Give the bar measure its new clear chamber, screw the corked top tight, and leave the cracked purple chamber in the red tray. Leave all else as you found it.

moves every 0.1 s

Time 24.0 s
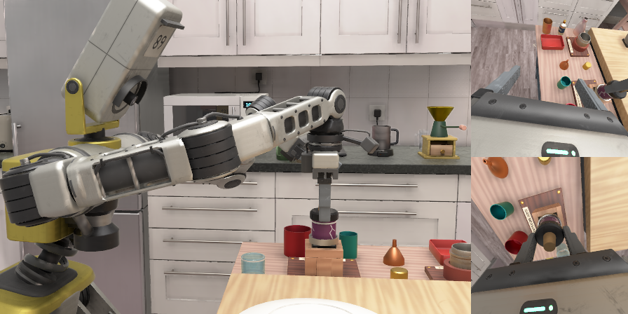C509 R545573516500600501486501401053e492533469 L558559566574561471463500407110e496571635

R499500500499443501500
R500500500499443501500
R499500500500442500500
R499500499500443500500
R500500500499443500500
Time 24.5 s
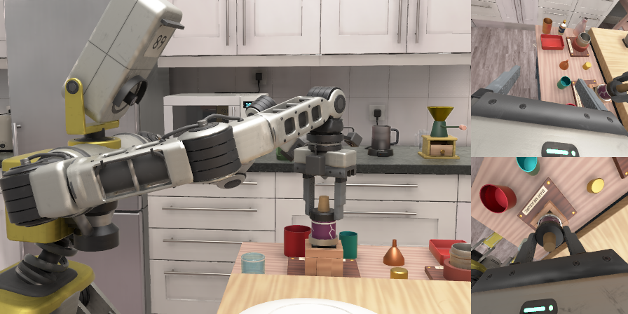C509 R544573516500600501584500446053e492534469 L558559566574561471463500407110e496571635

R500500500499443500500
R500500500499443500500
R500500499500442500500
R500500499500442500500
R500500499499443500500
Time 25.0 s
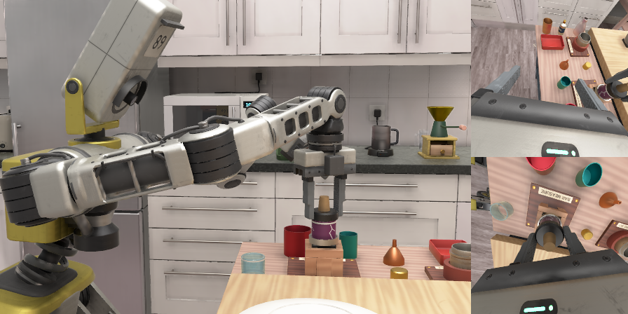C509 R544573516500600500589500546053e492535469 L558559566574561471463500407110e496571635

R500500500499443500500
R500500500500443500500
R500500500500443500500
R500500500500442500500
R500500500500442500500
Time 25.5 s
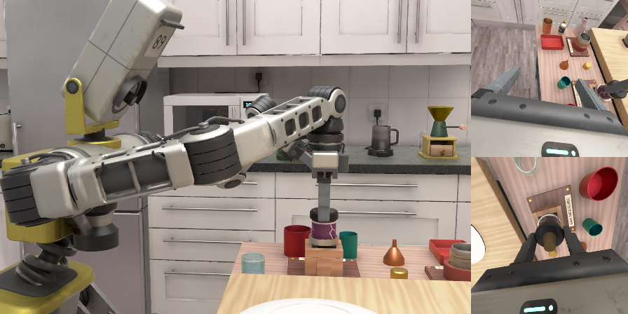C509 R544573516500600500504500600053e492535469 L558559566574561471463500407110e496571635

R500500500500443500500
R500500500500447500514
R500500500500466500500
R500500500500487500500
hold
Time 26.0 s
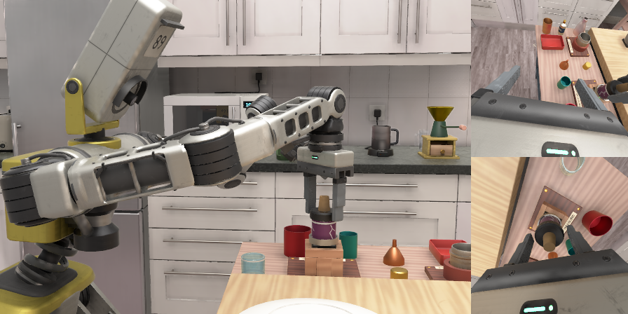C509 R544573516500600500446500584067e492535469 L558559566574561471463500407110e496571635

R500500500500504500500
R500500500500523500500
R500500500500544500500
R500500500500555499500
R500500500500557499500
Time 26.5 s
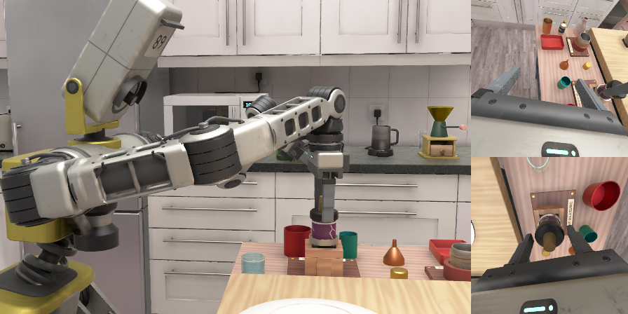C509 R544573516500600500506500600067e492535469 L558559566574561471463500407110e496571635

R500499500500557500500
R501500500500558500500
R500500500500558500500
R500500500500557500500
R500500500500557500500
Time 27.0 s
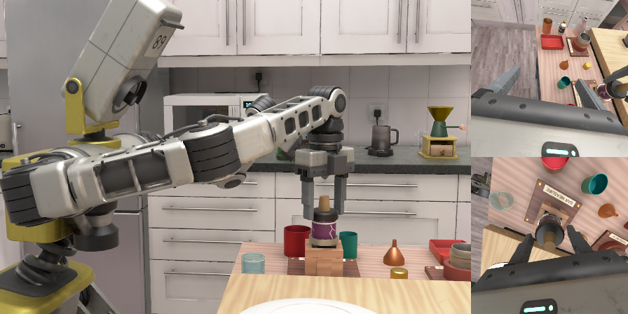C509 R544573516499600500590501544067e492534469 L558559566574561471463500407110e496571635

R500500500500557499500
R500500500500557499500
R500500500500557500500
R500500500500557500500
R500500500500557500500
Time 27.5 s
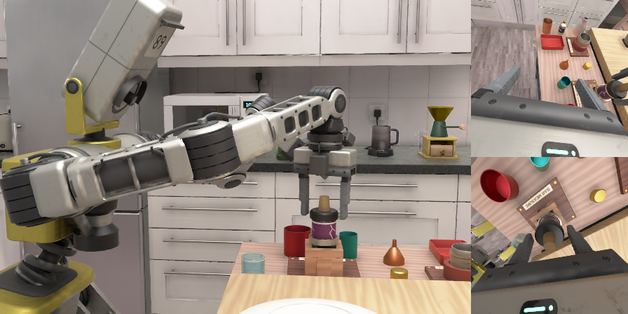C509 R544573516500600500584500445067e492534469 L558559566574561471463500407110e496571635

R500500500500557499500
R500500500500558499500
R500500500500558500500
R500500500500557500500e501502501
R500500500500557500500
